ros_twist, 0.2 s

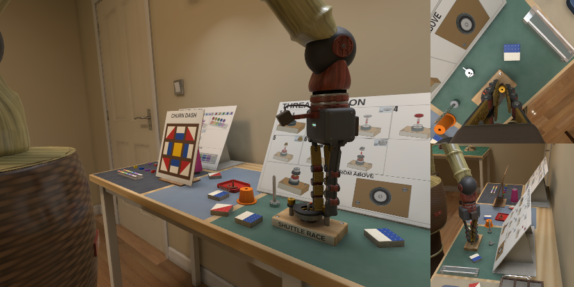R 623 -161 65, 0 0 -100, -35 -94 0, 14. Base. Camera 271 -515 251, 34 93 -13, 93 -35 -5

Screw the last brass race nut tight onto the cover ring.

twist: {linear: {x: 0.001, y: 0.002, z: 0.000}, angular: {x: -0.01, y: 0.00, z: -2.23}}
gripper: {position: 0.000}
cmd_vel: {linear: {x: 0.000, y: 0.000}, angular: {z: 0.00}}
